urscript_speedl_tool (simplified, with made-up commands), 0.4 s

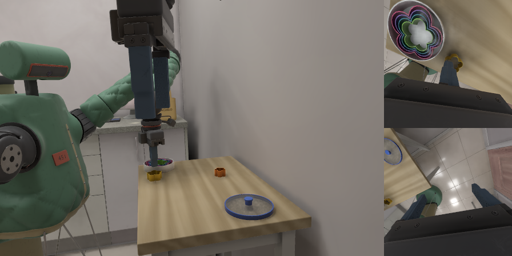R -48 22 335, 0 100 0, -4 0 -100, 110. L -145 265 870, 0 100 0, 46 0 -89, 0. Camera 316, -1 17 99, 100 5 0

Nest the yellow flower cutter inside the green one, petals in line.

right: speedl(in_tool([-0.002, -0.001, -0.001, 0.00, 0.00, 0.00]), a=5)
right: rq_move(0)
left: speedl(in_tool([-0.020, 0.033, 0.009, -0.01, 0.01, -0.07]), a=5)
left: rq_move(255)
